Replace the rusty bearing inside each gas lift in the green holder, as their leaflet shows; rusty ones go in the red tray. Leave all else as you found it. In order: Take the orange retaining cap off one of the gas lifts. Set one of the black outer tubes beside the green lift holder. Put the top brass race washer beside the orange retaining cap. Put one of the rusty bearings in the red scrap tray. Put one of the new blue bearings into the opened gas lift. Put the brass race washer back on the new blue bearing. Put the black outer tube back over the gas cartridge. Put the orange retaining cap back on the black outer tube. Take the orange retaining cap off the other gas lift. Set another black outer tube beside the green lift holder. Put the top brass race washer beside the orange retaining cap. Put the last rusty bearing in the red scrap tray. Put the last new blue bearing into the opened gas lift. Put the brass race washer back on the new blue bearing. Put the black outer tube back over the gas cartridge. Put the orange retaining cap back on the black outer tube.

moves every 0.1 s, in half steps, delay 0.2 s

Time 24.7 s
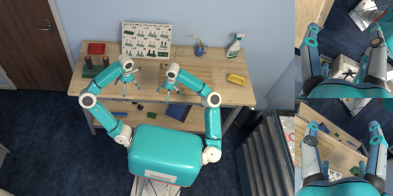C555 R542807473500600501402500521126t500427623i572500623m500572623r428500623e601787448 L476790471499600501598501479126t500573623i573500623m500427623r427500623e425771433

R499498498 L499498498
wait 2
Re504496502 Le497494500
L502498499
R502498499e508492504 Le493488498
Re509490505 Le490486498
Re509488505 Le489484499
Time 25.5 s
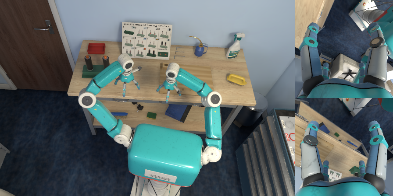C555 R542806473500600501402500521126t500427623i572500623m500572623r428500623e601786448 L476790471499600500598501479126t500573623i573500623m500427623r427500623e425770433

Re508488506 Le489484499
Re511486507 Le490480498
Re511484507 Le489478499
Re511484507 Le489476499
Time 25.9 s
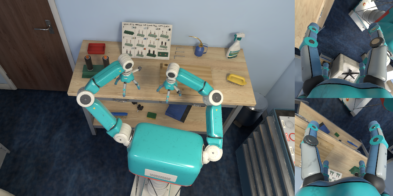C555 R542807473501600501402500521126t500427623i572500623m500572623r428500623e603783449 L476790471499600501598501479126t500573623i573500623m500427623r427500623e423767433

Re511482507 Le489474499
R499498498e511482507 Le489474499
Re511480507 L500498500e489474499
Re511480507 Le490472500
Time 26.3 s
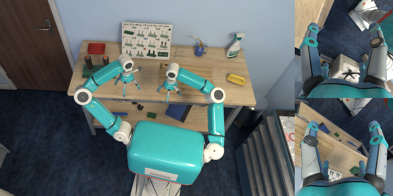C555 R542807473500600501402500521126t500427623i572500623m500572623r428500623e605780450 L476790471499600500598501479126t500573623i573500623m500427623r427500623e420761433

Re511480507 Le490472500
Re509482508 Le490472500
Re509482508 L499496498500498500500e490472500
Re508480506 Le491470502
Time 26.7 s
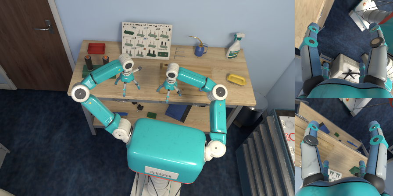C555 R542807473500600501402500521126t500427623i572500623m500572623r428500623e607775452 L476790471499600500598501479126t500573623i573500623m500427623r427500623e418755433

Re508480506 L500496500e491470502
Re508480506 Le491470502
R500496497e507480505 Le493470504
Re507480505 Le494470502
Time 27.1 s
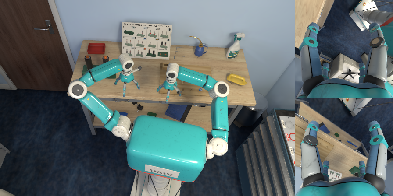C555 R542807473501600501402500521126t500427623i572500623m500572623r428500623e609771453 L476790471499600500598501480126t500573623i573500623m500427623r427500623e416748433

Re505482506 Le494470502
R499496498e505480506 L500496500e495468504
Re504480505 Le495468504
Re504480505 Le495470504
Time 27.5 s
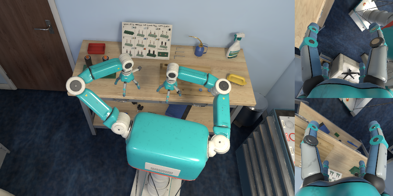C555 R542807473501600501402501521126t500427623i572500623m500572623r428500623e610767454 L476790471500600500598500479126t500573623i573500623m500427623r427500623e414742434

Re504482505 Le497470505
Re504482505 Le497468505
Re504482505 Le498466507
Re503484503 L500496500e499472506
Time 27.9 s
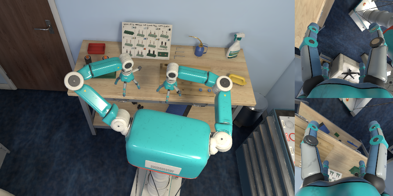C555 R542807473501600501402500521126t500427623i572500623m500572623r428500623e611762456 L476790471500600500598500479126t500573623i573500623m500427623r427500623e414735435

Re503488503 Le500480503
R500494497e501490502 L499496498501500502500e500484503
Re501490502 Le500484503
hold
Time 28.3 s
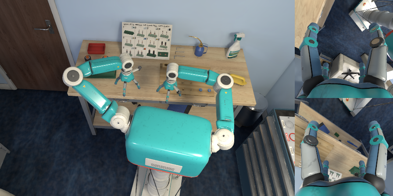C555 R542807473501600500402500521126t500427623i572500623m500572623r428500623e612759456 L476790471500600500598500479126t500573623i573500623m500427623r427500623e413729436

Re501496502 Le498492501
hold
hold
hold
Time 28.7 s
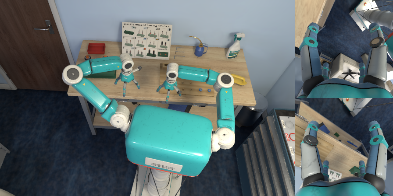C555 R542807473501600500402501521126t500427623i572500623m500572623r428500623e612758457 L476790471499600500598501479126t500573623i573500623m500427623r427500623e413726436

hold
hold
B500500506
B500500516
B500500529
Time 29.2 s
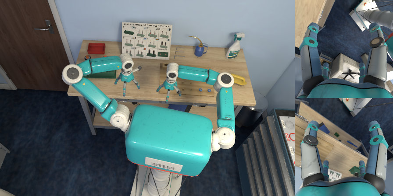C555 R542807473501600500402500521126t500427623i572500623m500572623r428500623e612757457 L476790471499600501598501479126t500573623i573500623m500427623r427500623e413726436

R496496495 L498496494 B500501541
B500502550
B500504558
L498498501 B500505566
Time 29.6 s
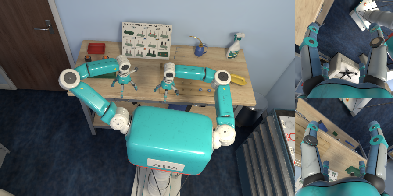C555 R536806473500600501401500513126t500427623i572500623m500572623r428500623e607757462 L470790466499600501599501487126t500573623i573500623m500427623r427500623e411726427

L499496498500498500500 B500506571
R499496498 B500509573
B500511574
B501514574
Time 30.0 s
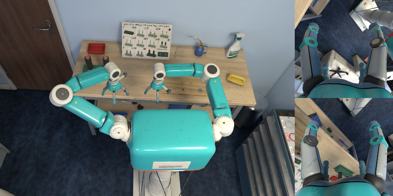C555 R521807471500600501400501494126t500427623i572500623m500572623r428500623e592757474 L458790452499600500600501506126t500573623i573500623m500427623r427500623e406726402

L498498501 B501516572
B501518567
B502521560
B502522556
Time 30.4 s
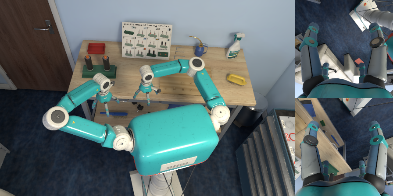C555 R503807466500600501404501471126t500427623i572500623m500572623r428500623e572757485 L446790432499600500596501529126t500573623i573500623m500427623r427500623e408726372

B503524547
B504525540
B504526526
B504528509
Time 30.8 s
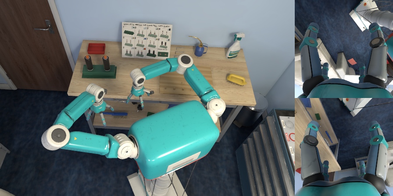C555 R492807459500600501410501456126t500427623i572500623m500572623r428500623e556757490 L441790416499600500589501545126t500573623i573500623m500427623r427500623e414726351

L501496502500502500500 B504528505
B508529506
B516529515
B525530514
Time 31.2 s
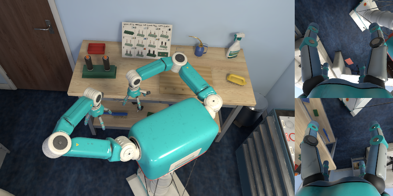C555 R487807458500600501413501451126t500427623i572500623m500572623r428500623e550757492 L440790412499600500587501550126t500573623i573500623m500427623r427500623e416726345

B532529519
B539528527
B545529535
B551530541
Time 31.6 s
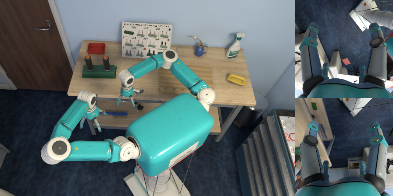C555 R475807459500600501419501441126t500427623i572500623m500572623r428500623e534757500 L432790409499600500581501559126t500573623i573500623m500427623r427500623e416726339

B556531549
L496500501 B559531556
L502498499 B562532559
B563534557
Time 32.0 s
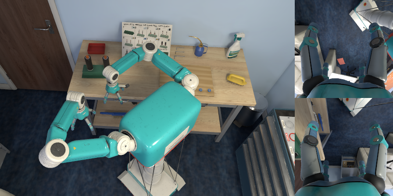C555 R451806464500600501431500428126t500427623i572500623m500572623r428500623e502757515 L418790407499600500569501572126t500573623i573500623m500427623r427500623e415726336

B562535556
B561537556
B559538553
B555539547
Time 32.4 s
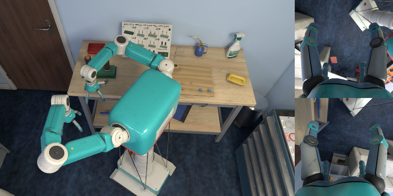C555 R420807465500600501450500414126t500427623i572500623m500572623r428500623e458757526 L402790401499600499550501586126t500573623i573500623m500427623r427500623e415726331

B550541541
B544542533
B537543524
L502496499 B529544515
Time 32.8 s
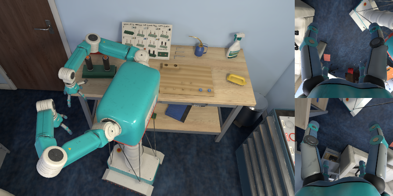C555 R392807460500600501469500405126t500427623i572500623m500572623r428500623e416757527 L388790394499600499531501595126t500573623i573500623m500427623r427500623e416726328

R504496499 B521545506
B513547495
B504548485
hold
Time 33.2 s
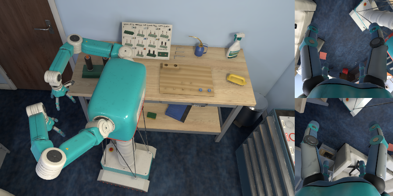C555 R376807455500600501480501402126t500427623i572500623m500572623r428500623e393757524 L379790388500600499520501598126t500573623i573500623m500427623r427500623e415726326

hold
L501498502
hold
hold
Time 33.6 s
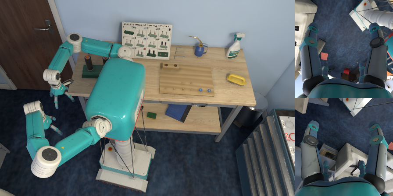C555 R375806457499600501477500403126t500427623i572500623m500572623r428500623e393757527 L376789391499600499523501597126t500573623i573500623m500427623r427500623e410726328

hold
hold
hold
hold
